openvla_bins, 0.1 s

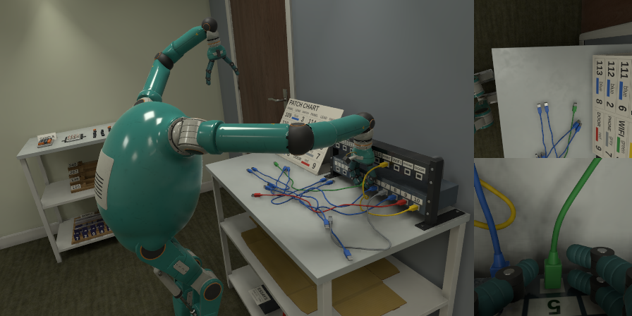R 462 89 1208, 16 89 43, -42 -33 84, 23, tips 0 -20 146, 12 19 147, -12 19 147. L -69 -387 1567, 23 85 47, 92 -35 19, 126, tips 0 75 145, 12 -74 147, -12 -74 147. Base. Camera 1413, -11 -93 -35

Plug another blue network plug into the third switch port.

123 120 123 128 126 127 51 128 126 128 128 130 128 128 130 128 128 128 128 128 128 128 255 128 128 128 128 128 128 128 128 128 128 128 128
